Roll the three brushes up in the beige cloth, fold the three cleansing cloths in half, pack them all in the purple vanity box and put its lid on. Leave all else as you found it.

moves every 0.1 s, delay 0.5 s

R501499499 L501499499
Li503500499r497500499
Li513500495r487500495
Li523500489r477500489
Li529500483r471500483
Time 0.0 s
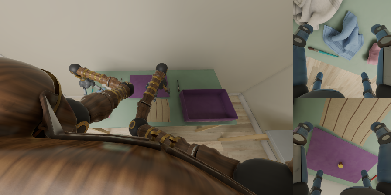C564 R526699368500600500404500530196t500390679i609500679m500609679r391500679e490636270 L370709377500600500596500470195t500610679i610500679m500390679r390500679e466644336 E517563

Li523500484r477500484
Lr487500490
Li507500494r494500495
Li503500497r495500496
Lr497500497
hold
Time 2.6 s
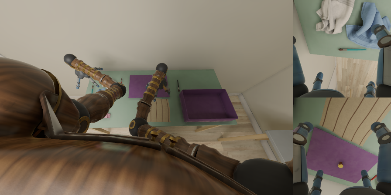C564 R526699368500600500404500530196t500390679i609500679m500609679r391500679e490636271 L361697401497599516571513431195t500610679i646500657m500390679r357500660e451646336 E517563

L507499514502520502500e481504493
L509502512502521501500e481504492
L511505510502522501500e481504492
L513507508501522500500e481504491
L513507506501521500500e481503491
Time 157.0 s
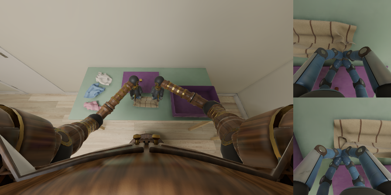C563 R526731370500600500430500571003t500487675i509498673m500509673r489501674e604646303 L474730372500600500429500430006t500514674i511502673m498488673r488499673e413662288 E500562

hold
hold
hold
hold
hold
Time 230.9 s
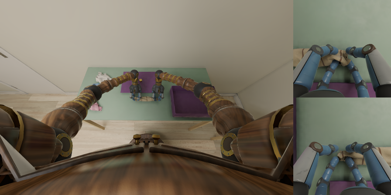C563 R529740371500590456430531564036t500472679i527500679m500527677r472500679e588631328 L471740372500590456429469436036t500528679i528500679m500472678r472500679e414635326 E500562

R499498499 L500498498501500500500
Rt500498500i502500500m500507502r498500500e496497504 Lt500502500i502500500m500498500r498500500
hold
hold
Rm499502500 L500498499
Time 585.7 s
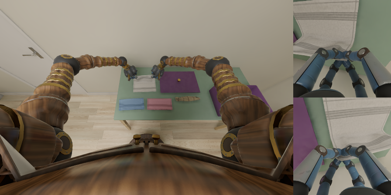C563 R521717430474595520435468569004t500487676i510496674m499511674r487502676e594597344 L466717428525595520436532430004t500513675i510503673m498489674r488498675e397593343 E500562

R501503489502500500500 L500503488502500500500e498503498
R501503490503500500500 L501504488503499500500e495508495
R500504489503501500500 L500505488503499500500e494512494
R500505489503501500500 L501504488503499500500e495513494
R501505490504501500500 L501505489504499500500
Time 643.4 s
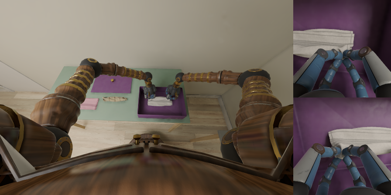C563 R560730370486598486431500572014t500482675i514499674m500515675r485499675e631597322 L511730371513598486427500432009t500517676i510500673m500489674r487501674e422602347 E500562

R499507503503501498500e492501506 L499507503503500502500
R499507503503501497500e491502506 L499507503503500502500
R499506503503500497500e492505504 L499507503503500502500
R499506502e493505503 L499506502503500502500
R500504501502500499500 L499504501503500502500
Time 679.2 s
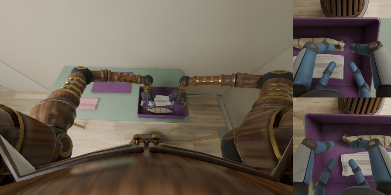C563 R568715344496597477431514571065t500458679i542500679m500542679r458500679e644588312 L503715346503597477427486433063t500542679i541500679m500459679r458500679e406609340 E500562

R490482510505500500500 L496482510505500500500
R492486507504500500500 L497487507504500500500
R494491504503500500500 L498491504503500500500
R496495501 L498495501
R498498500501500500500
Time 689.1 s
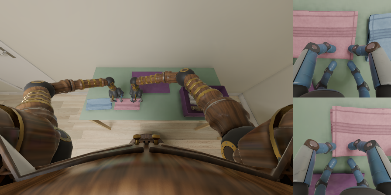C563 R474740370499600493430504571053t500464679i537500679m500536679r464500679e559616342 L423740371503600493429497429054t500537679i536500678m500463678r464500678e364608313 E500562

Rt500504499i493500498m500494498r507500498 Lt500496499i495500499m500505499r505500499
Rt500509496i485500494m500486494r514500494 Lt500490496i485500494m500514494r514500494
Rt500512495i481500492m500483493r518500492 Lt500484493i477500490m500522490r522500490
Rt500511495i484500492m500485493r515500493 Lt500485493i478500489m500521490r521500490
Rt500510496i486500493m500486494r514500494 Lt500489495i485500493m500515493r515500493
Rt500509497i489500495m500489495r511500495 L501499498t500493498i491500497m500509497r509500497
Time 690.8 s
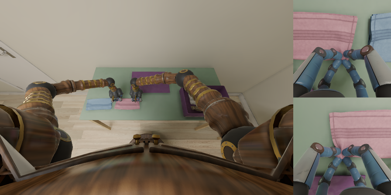C563 R474742370499600493430504571013t500482674i514499672m499515672r486501671e558617341 L423741371503600493429497429012t500518674i512499671m500487671r488499671e365609313 E500562

Ri485501491m501485491 L501500499t500489494i487501492r513501492
R500500499t500511494i484501491r515499491 L502500499
R500501499 L502501499m500515491
hold
Ri484501490m501484491r516499491 Lr514501492
hold
Lt500489494
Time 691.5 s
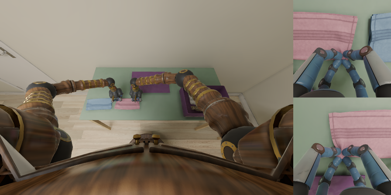C563 R474742370499600493430504571012t500483674i514499673m499514673r486501672e558618341 L423742371502600493429497429010t500517674i511499672m500487672r488499672e365609313 E500562

R500501499t500512494m501484490 L502501499i487500492
Ri483501490
Rt500512493 Li486500491
Rt500512493m501483490r517499490 Lm500515490
Ri482501489
hold
Rt500513493m501483489
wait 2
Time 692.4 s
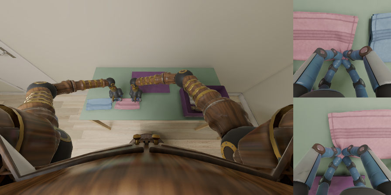C563 R474742371499600493430504571011t500483675i513499674m499514674r486501673e557618341 L423742371502600493429497429009t500516674i511499672m500487673r488499672e366609314 E500562

R501502498 L501502499
Rm501482489r518499489
hold
R500501499
hold
Rt500513492 L502501499
R501500498 L502500498
R501498498 L501498498
R501496499 L501496498
R501493499 L501493498
R501491499i481501488 L501491498r514501491
R501490498 L501490499
R501489498e501494503 L501489499
R501489498e501493503 L501488498
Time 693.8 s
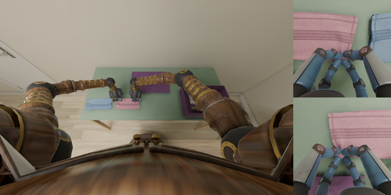C563 R474741370499600493430504571011t500483676i514499674m499514674r487501673e557618341 L423741371502600493429497429009t500516674i511499672m500487673r488499672e365609313 E500562

R501488498499499501500e502494503 L501488497499500500500
R501487497 L501487496
R501486496499500501500 L501486496e497491502
R501486495 L500486496499500499500
R501485495499500500500 L500485496
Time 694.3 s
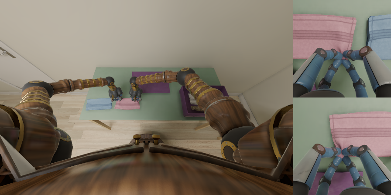C563 R473737370499600493430504571011t500483676i513499674m499514674r487501674e560615342 L424737370502600493429497429009t500516674i511499672m500487673r488499672e363607313 E500562

R501485495498500500500 L501485495498500500500
R501485495 L501485495
R501486495499500501500 L501485495499500499500
R501485495498500501500 L501485495499500499500
R503484494e504492503 L502485494498500499500
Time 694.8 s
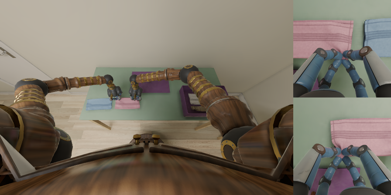C563 R473730368497600492429504571011t500483676i513499674m499514674r487501674e563612344 L424730368503600491429496429009t500516674i511499672m500487673r488499672e361602312 E500562

R504483493498500501500e506491504 L503483493
R504483493 L504482493498501499500t500488493e498489503
R504482492498500501500 L505482492
R505481492498500501500 L505482492498500499500
R506483492498500501500 L504483492498500499500t500489494
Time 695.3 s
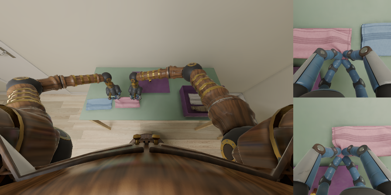C563 R474722366496599489429505570011t500483676i513499674m499514674r487501674e567609345 L424722366504599489429495430009t500516674i511499672m500487673r488499672e357598311 E500562

R505485492498500501500 L505484492498500499500m500516490
R504487493498500501500 L504486493498500499500i486501491
R504488494498499500500 L503488494498500499500t500488493r515501491
R504491496498499500500 L503491495498500500500
R503494497 L503495497
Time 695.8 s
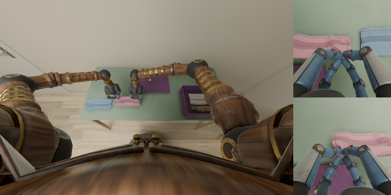C563 R475712362495599486429506570011t500483676i513499674m499514674r487501673e572604347 L425713362506599486429494430009t500516674i511499672m500487673r488499672e355592310 E500562

L502497498499500500500
hold
hold
hold
hold
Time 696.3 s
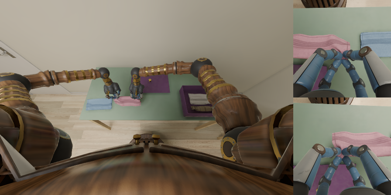C563 R477707360494598483429507570011t500483676i513499674m499514674r487501673e577602347 L427707360507598483429493430009t500516675i511499672m501487673r489499672e353589310 E500562

hold
hold
hold
hold
hold
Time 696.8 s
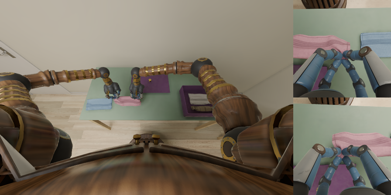C563 R477706360494598483428508569011t500483676i513499674m499514674r487501673e577602347 L427706359507598482429493430009t500516675i511499672m501487673r489499672e353589310 E500562

hold
hold
hold
hold
R504496498 L504497499
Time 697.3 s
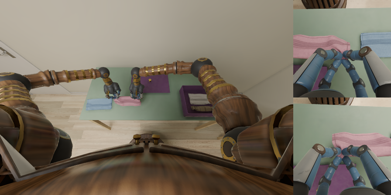C563 R477706360494598483428508569011t500483676i513499674m499514674r487501673e577602347 L427706359507598482429493430009t500516675i511499672m501487673r489499672e353589310 E500562

R507493498499500501500 L507494498
R512489498e510493501 L512489497
R517486497499500500500 L517485497499500500500e506494510
R522482496 L522481497e508492513
R525480496499500500500 L525480496e510493514
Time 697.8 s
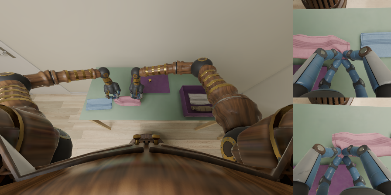C563 R477706359494598483428508569011t500483676i513499674m499514674r487501673e577602347 L427706359507598482429493430009t500516675i511499672m501487673r489499672e353589310 E500562

R528479496 L527479496499500500500
R529479495498500500500 L530478495
R530480496 L531479495499500500500
R530481496 L531481496499501500500
R530485496499500499500e525488494 L530485496e517497518
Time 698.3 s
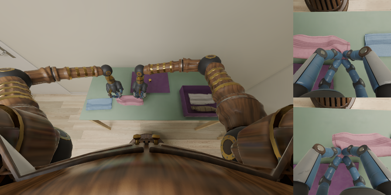C563 R486699358493598482428508569011t500483676i513498674m499514674r487501673e585597347 L436699358507598482429492430009t500516675i511499672m501487673r489499672e355586313 E500562

R530488496e523489493 L530488496499500500500e517498518
R530490496498500500500e524492491 L530490496e519501517
R531492496e524493489 L531492496499500499500e520503517
R534494497 L534493496499500499500e524503519
R537494497 L537493497499500500500
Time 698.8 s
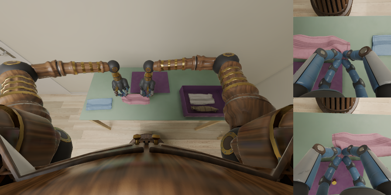C563 R501689356493598481429509569011t500483676i513498674m499514674r487501673e601592344 L451689356507598480428491431009t500516675i511499672m501487673r489499672e361583321 E500562

R540494497499500499500 L540493497
R542494497498500499500e529492482 L542494497
R542494497e529490481 L542495497499500499500
R541494497e526491481 L541495497
R540495498e525492480 L539495498
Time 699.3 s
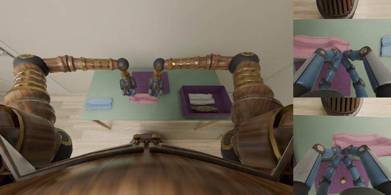C563 R518684355493598479429510569011t500483676i513498674m499514674r487501673e616586338 L468684355507597479428490431009t500516675i511499672m501487673r489499672e371582330 E500562

R538496498499500500500e522492481 L537495498
R535496498 L535496497
R531496498 L532496498500500500500
R526497498499500499500 L526497498e527501510
R521498498 L521498498499500499500e520500507
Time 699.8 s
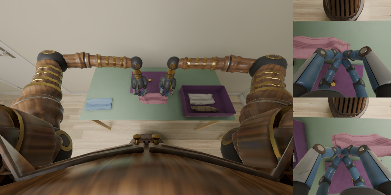C563 R540681354493597478429511569011t500483676i513498674m499514674r487501673e632581326 L490681354507597477428489431009t500516675i511499672m501487673r489499672e387585340 E500562

R514498499 L514498499
R508498499 L508498499
R503498499
L500499498
hold
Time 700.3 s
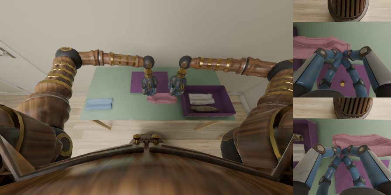C563 R557680353493597477429512569011t500483676i513498674m499514674r487501673e644577316 L507680353506597476428488431009t500516675i511499672m501487673r489499672e403586347 E500562

hold
hold
L499499499
R498499499 L498499499
R497499499 L497499499
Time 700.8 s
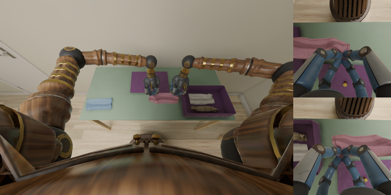C563 R561679353493597476429512569011t500483676i513498674m499514674r487501673e646576313 L511679353507597476428488431009t500516675i511499672m501487673r489499672e407586349 E500562

hold
hold
hold
hold
B500499500
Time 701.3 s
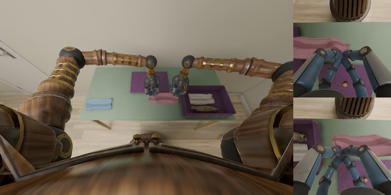C563 R561679353493597476429512569011t500483676i513498674m499514674r487501673e646576313 L511679353507597476428488431009t500516675i511499672m501487673r489499672e407587348 E500562

B500496500
B500490500
B500483500
R501500498 B500476500
L502500499 B499469500
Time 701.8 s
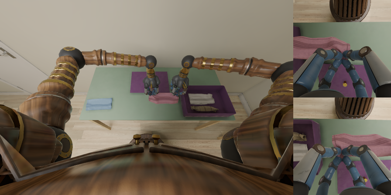C563 R561679353493597476429512569011t500483676i513498674m499514674r487501673e646576313 L511679353507597476428488431009t500516675i511499672m501487673r489499672e406586348 E500562

R502500499 B499463500
B499459500
B499454500
B499450501
B500446501
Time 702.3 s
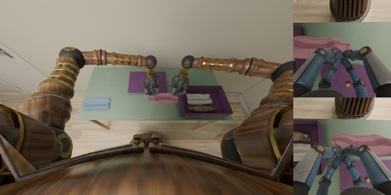C563 R561679353494597476429512569011t500483676i513498674m499514674r487501673e645576313 L511679353508597476428488431009t500516675i511499672m501487673r489499672e406587348 E500562

L500499499 B499444500
B499441500
B499440500
B499440500
B499440500
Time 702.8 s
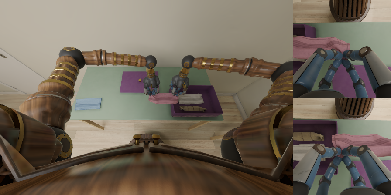C563 R561679353494597476429512569011t500483676i513498674m499514674r487501673e644576313 L511679353507597476428488431009t500516675i511499672m501487673r489499672e404587349 E500562

B499441501
B499443501
B499446500
B499449500
B499454500
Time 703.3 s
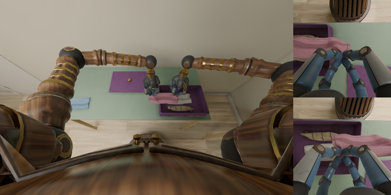C563 R561680353493597476429512569011t500483676i513498674m499514674r487501673e642576313 L511679353507597476428488431009t500516675i511499672m501487673r489499672e403587348 E500562

B499458500
B500463500
B500469500
B500476500
B499482500
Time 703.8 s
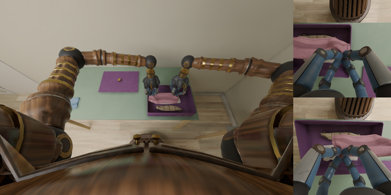C563 R560680353493597476429512569011t500483676i513498674m499514674r487501673e643576313 L510679353507597476428488431009t500516675i511499672m501487673r489499672e403587348 E500562

B500489500
hold
hold
hold
hold
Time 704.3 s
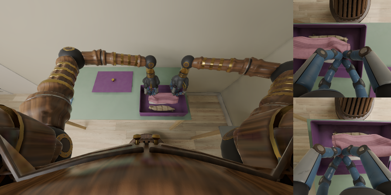C563 R560680353493597476429512569011t500483676i513498674m499514674r487501673e643576313 L510679353507597476428488431009t500516675i511499672m501487673r489499672e404586348 E500562

hold
hold
hold
hold
hold
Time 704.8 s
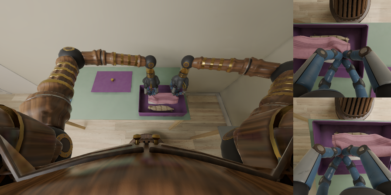C563 R560679353494597476429512569011t500483676i513498674m499514674r487501673e646576313 L511679353508597476428488431009t500516675i511499672m501487673r489499672e406587348 E500562

hold
hold
hold
L499499499
hold
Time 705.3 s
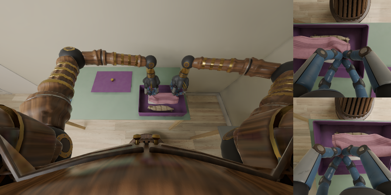C563 R560680353493597476429512569011t500483676i513498674m499514674r487501673e646576313 L511679353507597476428488431009t500516675i511499672m501487673r489499672e406587348 E500562

hold
R498501499 L499502499
R499504500 L499505499
R500509500 L500509500
R500514501499500500500 L500514501
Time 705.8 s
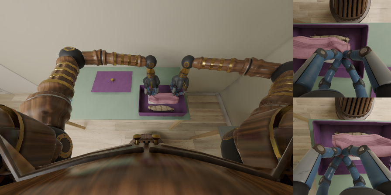C563 R561680353493597476429512569011t500483676i513498674m499514674r487501673e646576313 L511679353507597476428488431009t500516675i511499672m501487673r489499672e406587348 E500562

R501518501 L501518502499500500500
R501520502 L501521502
R501520501499500500500 L500520501e509510500
R501518500 L500518500500501501500
R500515499e494508504 L500515500
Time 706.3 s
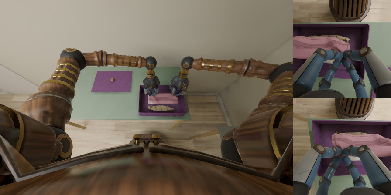C563 R561683354493597476429512569011t500483676i513498674m499514674r487501673e646578313 L511683354507597475428488431009t500516675i511499672m501487673r489499672e407588348 E500562

R500513499 L500514498500500500500
R500511499500500500500t500514492 L500512499
R500511499 L500511499
R500510499499500500500 L500510499500500500500
R500510499 L500510499
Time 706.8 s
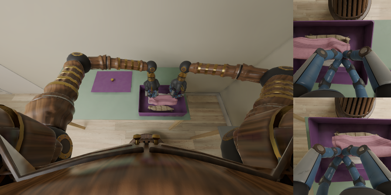C563 R562693355493596474429514569011t500483676i513498674m499514674r487501673e643585314 L512693355506596474428486432009t500516675i511499672m501487673r489499672e410594348 E500562

R500509499 L499509499499500499500
R500509499 L499509499
R499508500 L499508500
R499508502 L499508502
R499507504 L499507505
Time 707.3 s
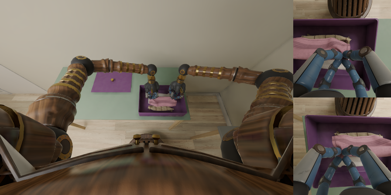C563 R562700355493596473429514569011t500483676i513498674m499514674r487501673e642589314 L512700355506596473428486432009t500516675i511499672m501487673r489499672e413598347 E500562

R499506506 L499507507e508501502
R499506508e491503509 L499506508
R499506509 L499506508
R499505509 L499506508
R499505508 L499506508
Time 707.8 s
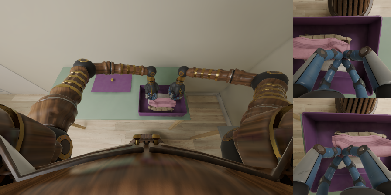C563 R563706356493596473429514568011t500483676i513498674m499514674r487501673e640593315 L512706356507596472428485432009t500516675i511499672m501487673r489499672e414602346 E500562

R499505508 L499505508
R499506509 L499505509
R499506509 L499505509
R499505509 L499506508
R499506508 L499506508501500500500
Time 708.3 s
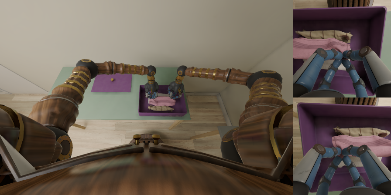C563 R563709361493596473429514568011t500483676i513498674m499514674r487501673e637594317 L512709361507596472428485432009t500516675i511499672m501487673r489499672e416603346 E500562

R499507508501500500500 L499507509502500500500
R499508508502500500500 L499508508
R499509507502500500500 L499509507502500500500
R499508506502500499500 L499508506503499500500
R499505505502500499500 L499506504
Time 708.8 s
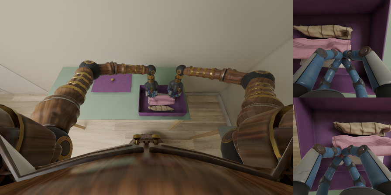C563 R563713366493596472429514568011t500483676i513498674m499514674r487501673e634597319 L512713366507596472428485432009t500516675i511499672m501487673r489499672e419605346 E500562

R500502502502500500500e496500504 L499502502
L499500500
hold
hold
hold
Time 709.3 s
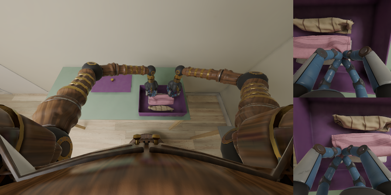C563 R562718370493597475428513569011t500483676i513498674m499514674r487501673e631600321 L512718371507597475428487432009t500516675i511499672m501487673r489499672e422607345 E500562

R498501500 L499501499e505498501
R498503500 L498503500e506500501
R498505499 L498505500
R498506499 L498507499
R498507501501500500500 L498507500502500500500
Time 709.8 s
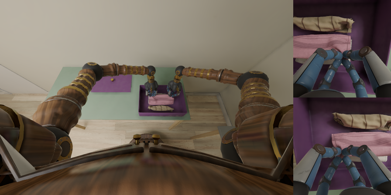C563 R563718371493597476428512569011t500483676i513498674m499514674r487501673e631600321 L512718371507597476428488431009t500516675i511499672m501487673r489499672e422607345 E500562

R498507502502500500500 L498507502
R498508503503500500500 L498508503503500500500
R499509504504500500500 L499509505504500500500
R500509505504501500500 L499509505504500500500
R500508505504501500500 L499508505504500500500
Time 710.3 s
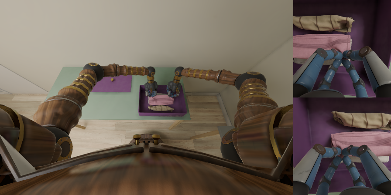C563 R562721371493597476428512569011t500483676i513498674m499514674r487501673e630601321 L512721372507597476428488431009t500516675i511499672m501487673r489499672e423608345 E500562

R499508505503500499500 L499508504504500500500
R499508504503500499500r519499489 L499508504503500499500
R499508504504500500500 L499508505503500499500
R499507504504500500500m501481488 L499508505504499500500e507502500
R499506504503500500500 L500507503504499500500e507501501
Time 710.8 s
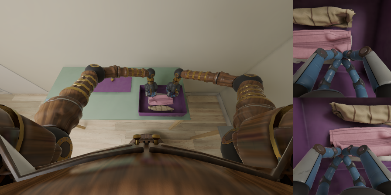C563 R562726374493598482429508570011t500483676i513499674m499514674r487501674e629604321 L512726375506598482428492431009t500516675i511499672m501487673r489499672e424610344 E500562

R499506504503501500500 L500506503503500500500
R499506503503501499500 L499505503503500501500
R499505502503500498500e494501505 L499505503
R499505502 L499505502502500501500
R499504502502500499500 L499504502502500502500
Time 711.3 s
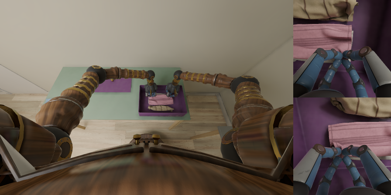C563 R562731378493599487429504570011t500483676i513499674m499514674r487501674e627607320 L512731378507599487429496430009t500516675i511499672m501487673r489499672e426612343 E500562

R499503501502500498500 L499502501502500502500m499517489
L500501500
R499500499501500499500 L500501499501500500500
hold
hold
